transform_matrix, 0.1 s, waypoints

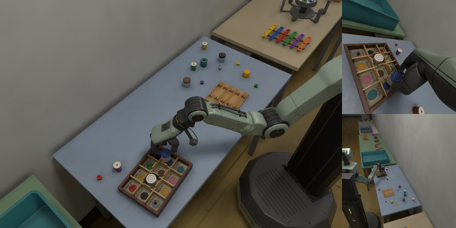R 726 -187 101, -1 2 -100, 90 -44 -2, 21, tips 20 27 148, 20 80 150, 8 54 76, -13 51 67. Base. Camera 916 355 1025, -25 -59 -77, -90 43 -4
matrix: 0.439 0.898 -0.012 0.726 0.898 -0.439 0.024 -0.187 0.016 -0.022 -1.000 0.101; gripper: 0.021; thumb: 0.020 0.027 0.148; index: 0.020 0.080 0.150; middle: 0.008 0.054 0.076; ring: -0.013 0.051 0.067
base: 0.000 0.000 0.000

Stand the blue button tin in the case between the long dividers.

matrix: 0.439 0.898 -0.007 0.719 0.898 -0.439 0.019 -0.190 0.014 -0.014 -1.000 0.081; gripper: 0.006; thumb: 0.021 0.038 0.147; index: 0.021 0.070 0.148; middle: 0.008 0.053 0.077
